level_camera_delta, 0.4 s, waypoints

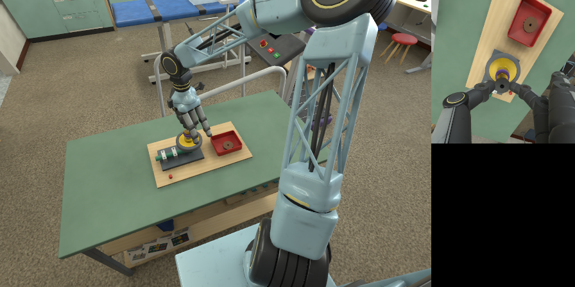R -119 619 626, -1 100 0, 68 0 -74, 27, tips 0 -28 176, 30 105 172, 0 22 178, -30 95 176. Base. Head -20 50. Camera 1629, 0 77 64, 100 0 0

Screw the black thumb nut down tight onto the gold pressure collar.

R500515500500500500485t500507498i500503497m500489497r500500500 B500500500 E500500
